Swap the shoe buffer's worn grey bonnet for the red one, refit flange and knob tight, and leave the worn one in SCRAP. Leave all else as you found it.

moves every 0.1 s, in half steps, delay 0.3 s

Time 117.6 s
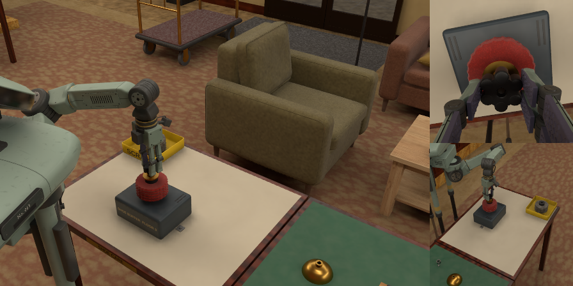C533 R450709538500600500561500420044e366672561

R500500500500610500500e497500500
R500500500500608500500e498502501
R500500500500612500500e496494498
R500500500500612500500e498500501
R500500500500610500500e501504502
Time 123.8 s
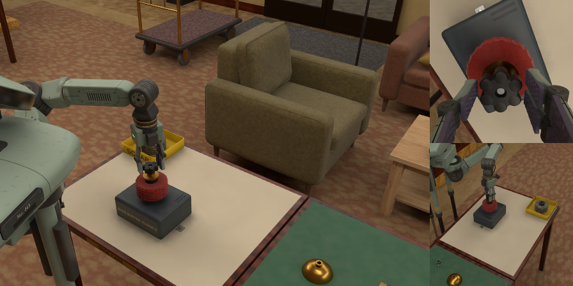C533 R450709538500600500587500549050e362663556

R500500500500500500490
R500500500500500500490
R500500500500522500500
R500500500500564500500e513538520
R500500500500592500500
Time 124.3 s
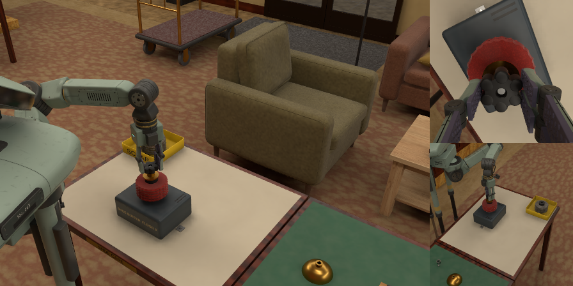C533 R450709538500600500587500549044e362663556

R500500500500602500500e516540520
R500500500500602500500e510520510
R500500500500604500500e504504502
R500500500500604500500e504504502
R500500500500602500500e500498500
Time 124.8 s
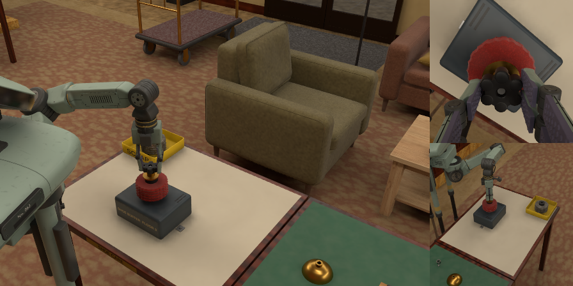C533 R450709538500600500600500493044e365671560

R500500500500602500500e500500500
R500500500500604500500e501504502
R500500500500604500500e499498498
R500500500500602500500e503500500
R500500500500604500500e500498500
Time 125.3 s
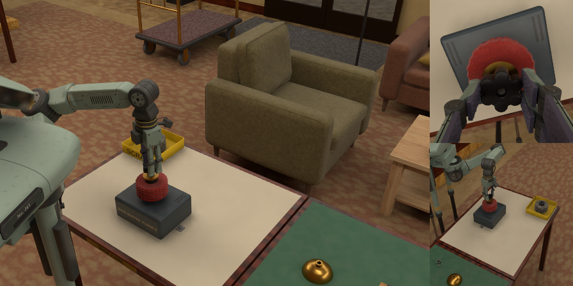C533 R450709538500600500561500420044e366672561

R500500500500602500500e500498500
R500500500500604500500e500502500
R500500500500602500500e499498498
R500500500500604500500e501504502
R500500500500602500500e500500500
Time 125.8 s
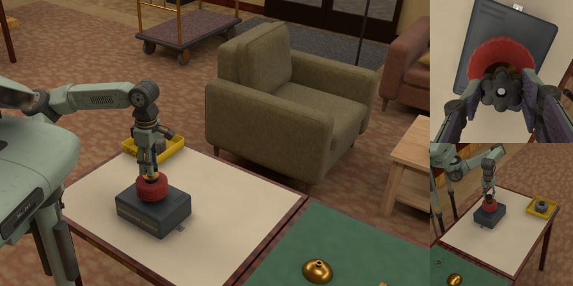C533 R450709538500600500461500408044e366672561

R500500500500602500500e500500500
R500500500500602500500e501502502
R501500502500596500500e500500500
R501500502500580500500e499496498
R501500502500564500500
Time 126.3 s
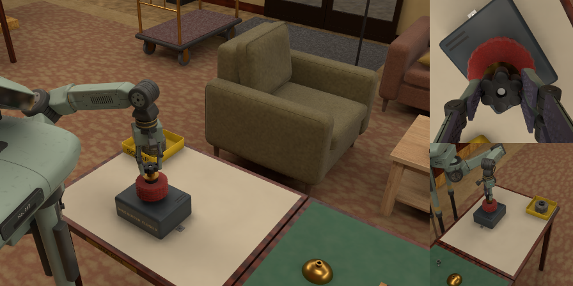C533 R450709538500600500403500477044e366673561

R501500502500550500500e496494498
R501500502500540500500e492484493
R501500502500532500500
R501500502500522500500
R500500500500512500500
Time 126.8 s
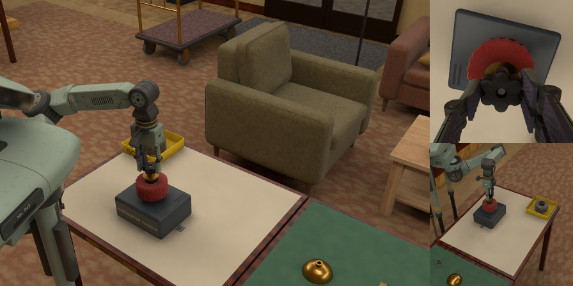C533 R450709538500600500410500543044e366672561

hold
R500500500
hold
R500500500500506500520
hold
hold
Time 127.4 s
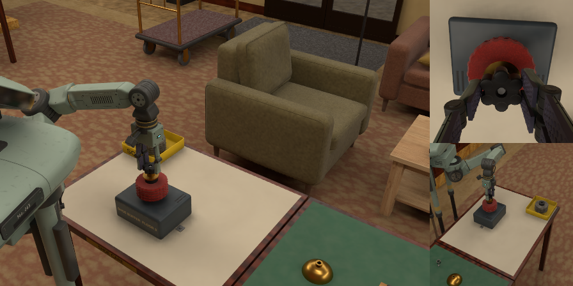C533 R450709538500600500416500555044e366672561

hold
hold
hold
R500492500
R500476500
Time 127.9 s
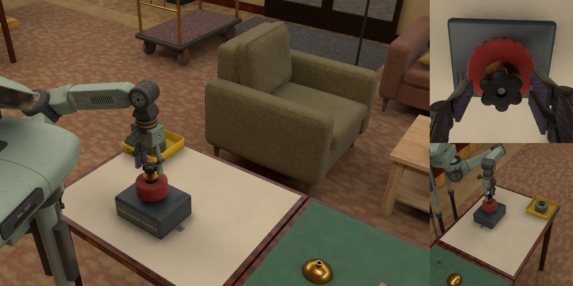C533 R450709538500600500418500557064e366672561

R498460497
R492452493
R482454484
R466458470
R453462456e465478482
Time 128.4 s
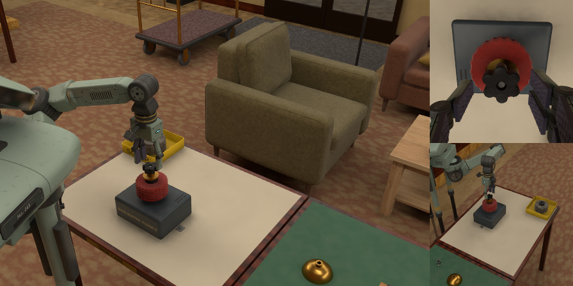C533 R450705537500600500418500557064e366670560

R444466448500500500500
R444472448
R447478452
R457486462
R468490469
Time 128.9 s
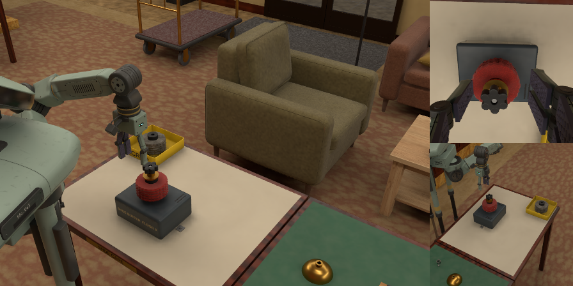C533 R440694529500600500418500557064e360665556

R480494480
R491498492
hold
R500500500
hold
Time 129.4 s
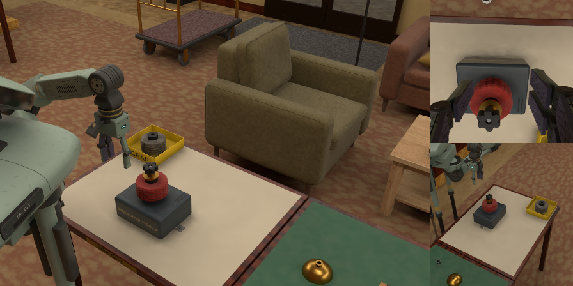C533 R429690519500600500418500557064e354663553

hold
hold
hold
hold
hold
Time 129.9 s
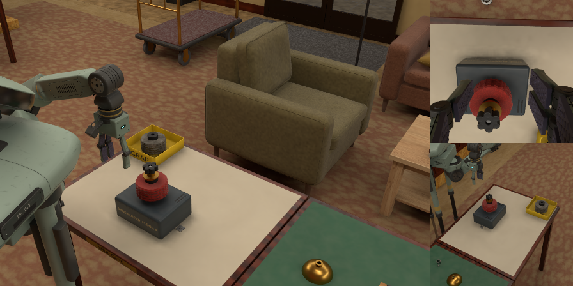C533 R429690519500600500418500557064e353664553

hold
hold
hold
hold
hold
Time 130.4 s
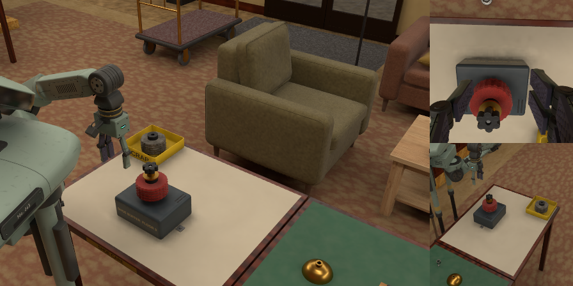C533 R429690519500600500418500557064e353664553

done
